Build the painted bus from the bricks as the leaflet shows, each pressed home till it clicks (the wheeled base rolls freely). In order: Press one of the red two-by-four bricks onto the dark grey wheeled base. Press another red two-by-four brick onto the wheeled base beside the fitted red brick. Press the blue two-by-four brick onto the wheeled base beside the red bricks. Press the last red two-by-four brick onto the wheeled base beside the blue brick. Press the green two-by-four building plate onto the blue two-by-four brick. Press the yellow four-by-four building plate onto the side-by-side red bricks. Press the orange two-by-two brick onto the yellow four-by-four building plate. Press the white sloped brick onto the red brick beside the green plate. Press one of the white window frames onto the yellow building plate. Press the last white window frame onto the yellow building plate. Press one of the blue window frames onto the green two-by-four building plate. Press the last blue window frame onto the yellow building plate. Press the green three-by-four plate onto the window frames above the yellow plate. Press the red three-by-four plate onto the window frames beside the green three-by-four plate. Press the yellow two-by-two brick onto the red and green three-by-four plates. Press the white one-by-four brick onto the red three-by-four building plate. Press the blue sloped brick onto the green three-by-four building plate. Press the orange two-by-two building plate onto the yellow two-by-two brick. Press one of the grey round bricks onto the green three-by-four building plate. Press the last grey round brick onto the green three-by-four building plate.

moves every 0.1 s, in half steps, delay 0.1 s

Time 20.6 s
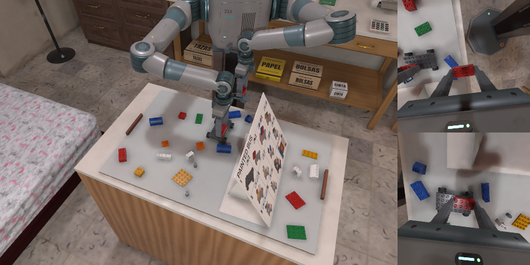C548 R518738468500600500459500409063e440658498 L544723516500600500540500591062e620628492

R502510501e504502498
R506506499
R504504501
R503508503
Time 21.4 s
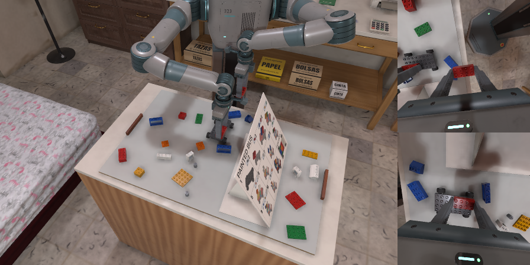C548 R518740468500600499459499409063e440659498 L544723516500600500540500591062e620628492

hold
hold
R502514504
R502502504
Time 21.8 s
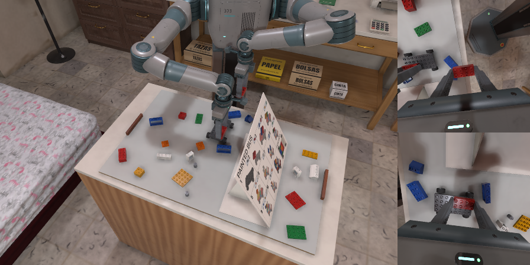C548 R518740468500600499459499409063e440659498 L544723516500600500540500591062e620629492

R502498504
R502498504500500500511
hold
hold
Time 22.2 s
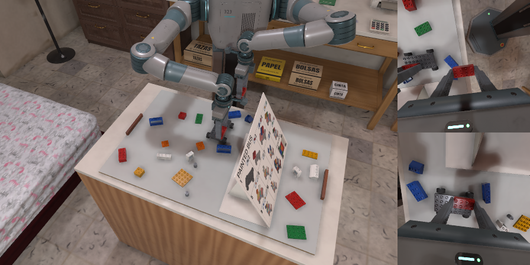C548 R518740468500600499459499409074e440659498 L544723515500600500540500592062e620628492

hold
hold
hold
R500494500500502500500
R496472499500510500500
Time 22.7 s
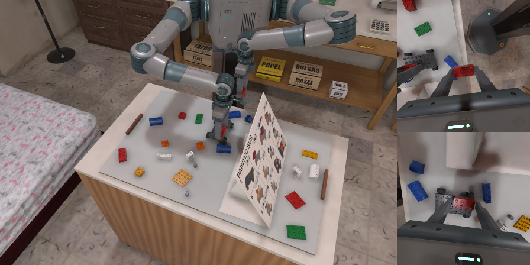C548 R518740468500600499459500409074e440659498 L544723516500600500540500591062e620628492

R484448497500522500500
R448442491500542500500
R409452482500562500513 L498498499
R377474477500576500500 L484500479
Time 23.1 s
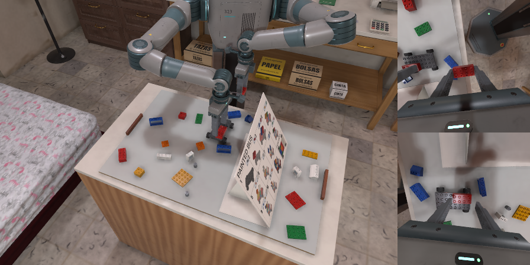C548 R511733466500600499442499418087e434655500 L544723516500600500540500591062e620628492

R362488472500584500500e409494554 L463502454
R356500470500586500500e413496555 L441506423e479510491
R355506469500588500500 L428508402e449518489
R355510469500588500500 L419508390
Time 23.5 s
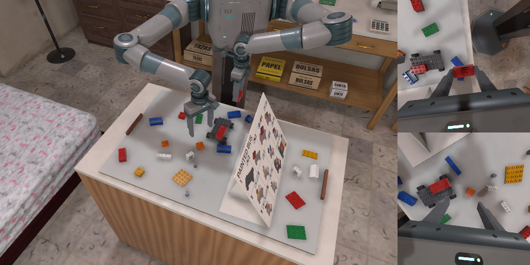C548 R489732461500600500411500454087e419654510 L536724505500600501540499591062e615630491

R355510469500588500500 L413508385
R355510472500586500500 L413510382
R355510472499586502500 L413512382
R356508470499588502500 L418518389
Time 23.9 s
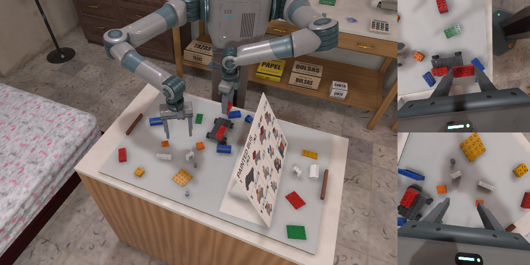C548 R465734456501600500400501501087e408655519 L522726486501600501540498591062e603635489

R356510470500588503500 L426524398
R356510470500588503500 L446534424
R356510470499586502500e476506527 L466540454
R356508470499586502500e480506525 L484534479
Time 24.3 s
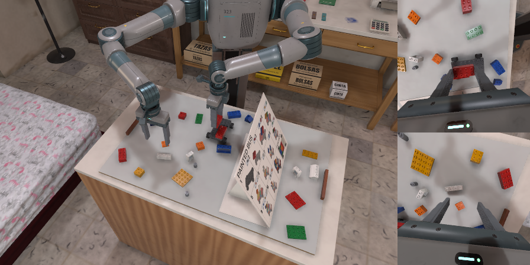C548 R442736451500600500412500548087e402657526 L511731473500600501540499591062e592642489

R358506471499586502500e486502517
R362508472499586502500
R369508473499586502500
R390506477499586502500
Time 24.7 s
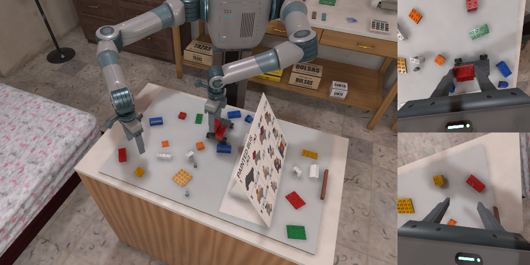C548 R419738446500600500445500584087e400657528 L510733471500600500540500591062e591644489

R416504483499582502500 L503498503500498500500
R448500491499560502500 L503498503
hold
hold
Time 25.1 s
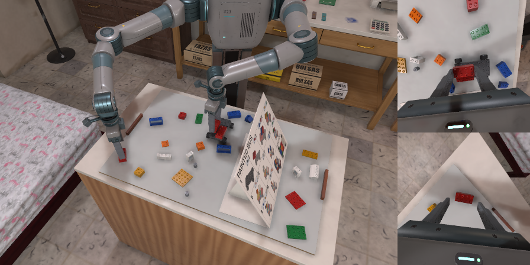C548 R408738444500600500479500598087e400658528 L510733471500600500540500592062e591644489

hold
hold
hold
R502522501 L500514503500502500500
R502546501500498500500 L499528502
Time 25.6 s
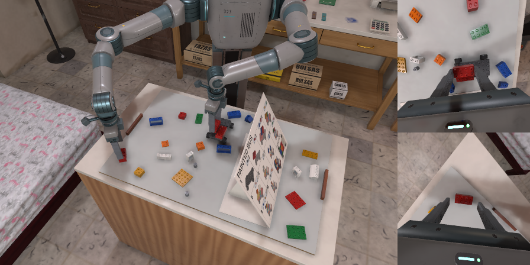C548 R407738443500600500481500598087e400658528 L510733471500600500540500592062e591644489

R502556501 L500534500
R502548501 L504526498
R502532501 L506518499
R503518503 L506512502499500502500
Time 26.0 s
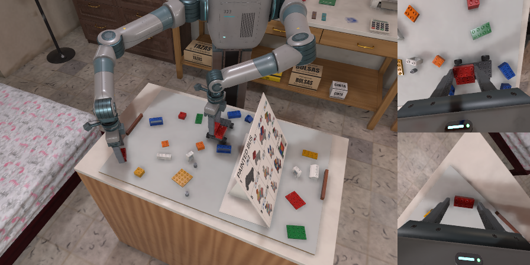C548 R407747443500600500480500598087e401662527 L510738471500600500540500591062e591647488

L503508503
R503502503500500500460 L504506501
R502500501500500500460
R502498501500500500460 L502508501
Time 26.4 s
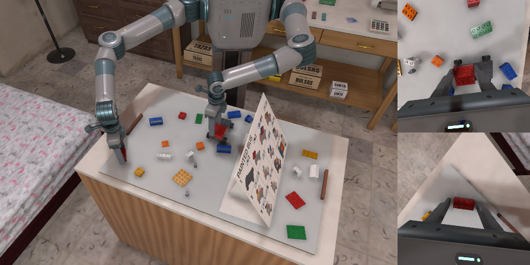C548 R407749443500600500480500598063e401663527 L511740471500600500540500591062e591648488

R500498503500500500490 L502520501
R500498503500500500490 L502534501
R502498501500500500490 L502536504
R502496501
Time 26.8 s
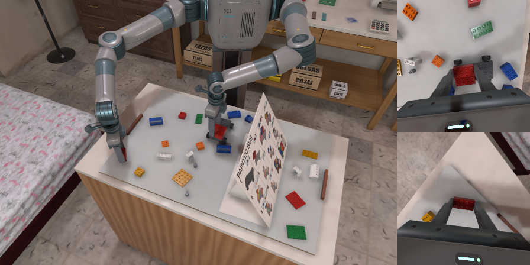C548 R407749444500600500480500598063e401663527 L510741471500600500540501591062e591649488

R503484500
R501464498
R501428498
R502404501
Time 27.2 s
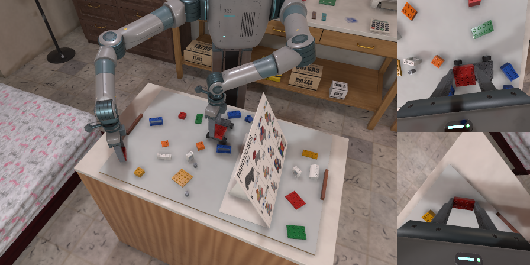C548 R407746444500600500480500598063e401661527 L510741471500600500540501591062e591649488

R502416501
hold
hold
hold
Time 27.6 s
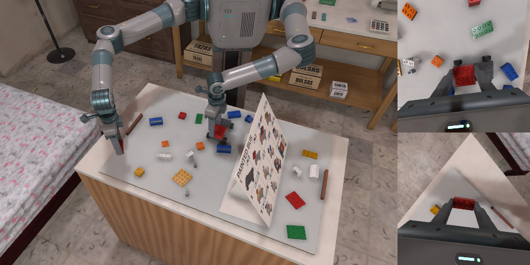C548 R407734444500600500480500598063e400657528 L510741471500600500540501591062e590649488

hold
hold
hold
hold
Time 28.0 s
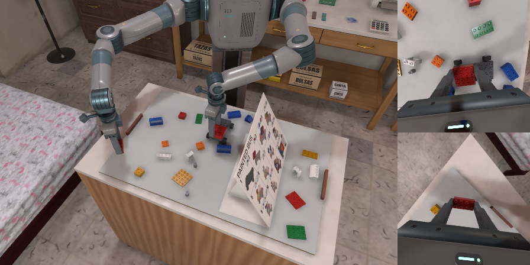C548 R407734444500600500480500598063e400657528 L510741471500600500540501591062e591649488

R501498498
hold
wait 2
L503514505
L503502505
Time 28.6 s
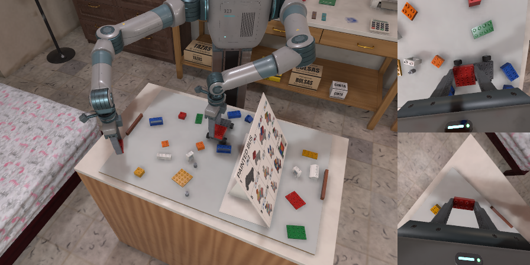C548 R407734443500600500480500598063e400657528 L510741471500600500540501591062e591649488

L502500504
R502498501 L502498504500500500511
hold
hold
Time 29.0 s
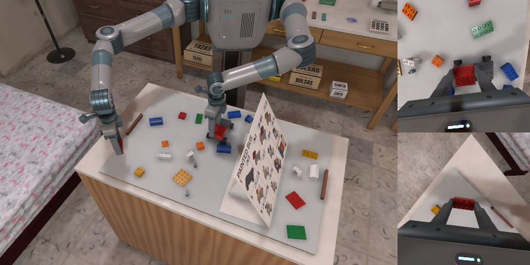C548 R407734443500600500480500598063e400657528 L510741471500600500540500591073e591649488

hold
hold
hold
L502496501
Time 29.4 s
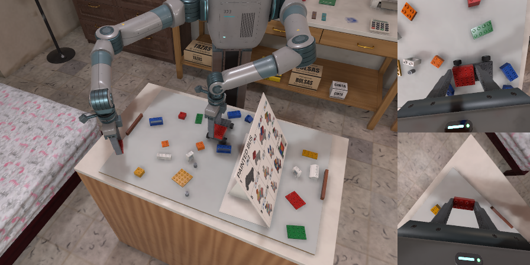C548 R407734443500600500480500598063e400657528 L510741471500600500540500591073e591648488

L503476503500504500500
L508454509500512500500e502472501
L527442533500528500500e530458501
L547448562500546500513e551458501
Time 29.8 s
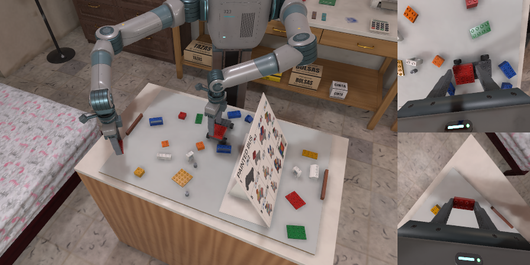C548 R407734443500600500480500598063e400657528 L511735472500600500546500589073e593644488

L567464586500560500500e570466500
R503496503499500502500 L577482599501568498500
L583496604501574498500
L581508606501576498500
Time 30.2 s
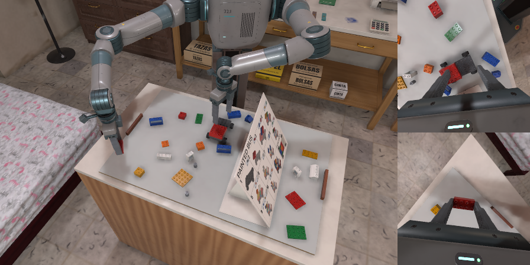C548 R407734443500600500480500598063e400657528 L522731486500600499574501567086e604639489

L577520599501576498500
L570528588501574498500
L554536567501570498500
L536538548503564500500
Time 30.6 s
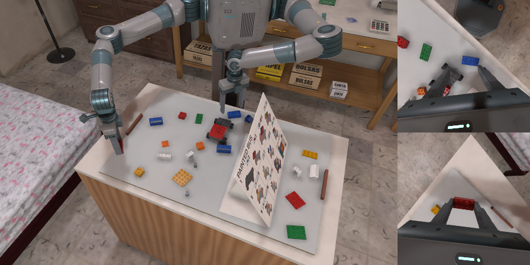C548 R407734443500600500480500598063e400657528 L533735501500600499595501532086e613641489

L520530526503546500500
hold
L505506507
hold
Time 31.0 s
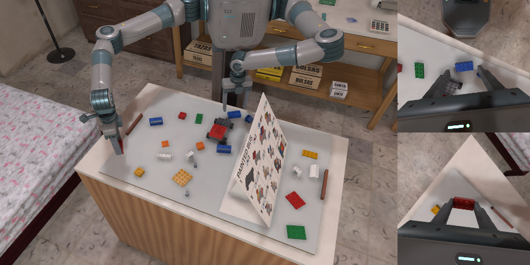C548 R407734443500600500480500598063e400657528 L536739503500600500599500512086e615643489

hold
hold
L503524503e494512498
L505546504500498500500
L505556504
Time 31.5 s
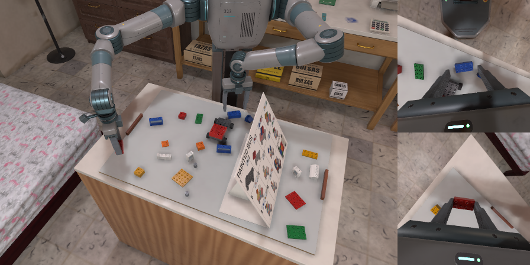C548 R407734443500600500480500598063e400656528 L536741504500600500599500512086e614645488

L503548503
L502534501
L502520501
hold
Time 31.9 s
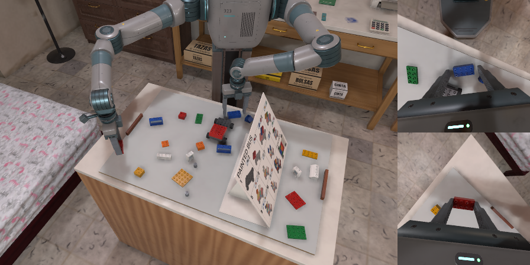C548 R407734443500600500480500598063e400656528 L536748504500600501599500513086e614650488

L503504503497500500460
L503500503499500502460
L502500504500500500460
L502498501500500500490
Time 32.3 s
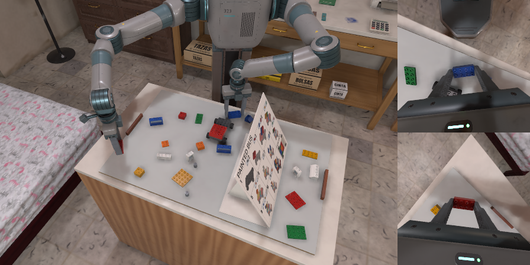C548 R407734443500600500480500598063e400656528 L536749504500600500599500513062e614650488

L502498501500500500490
L502498501500500500490
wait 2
L502494501
L500474500
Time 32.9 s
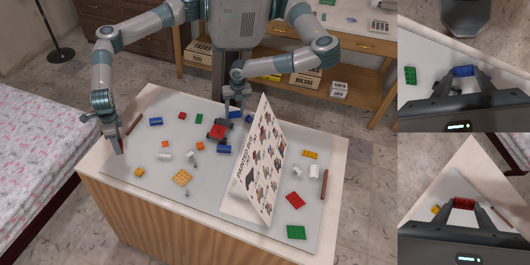C548 R407734443500600500480500598063e400656528 L536749504500600500599500513062e614650488

L497448495500506500500
L480428474500520500500
L462420448500536500500
L446424424500554500500
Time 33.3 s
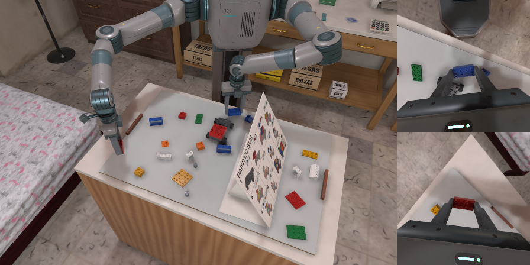C548 R407734443500600500480500598063e400656528 L533740500500600500600500504062e613644488

L434434410500566500500
L432450406499566502500
L436466411499560502500
L454494436497542500500
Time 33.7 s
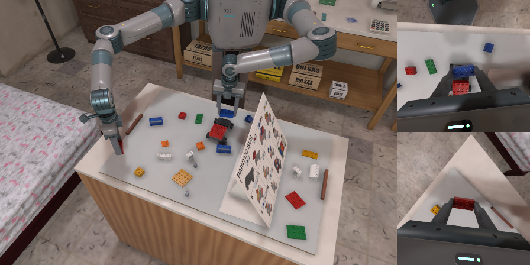C548 R407734443500600500480500598063e400656528 L523731485500600501595500470062e605641488

L474518463497524500500
L490524484
hold
L500506500
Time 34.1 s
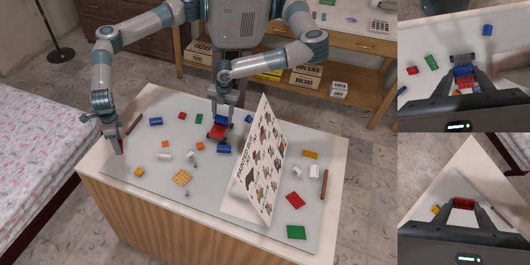C548 R407734443500600500480500598063e400656528 L519734480500600500592500460062e601644488

hold
hold
hold
L502514504
L503528505
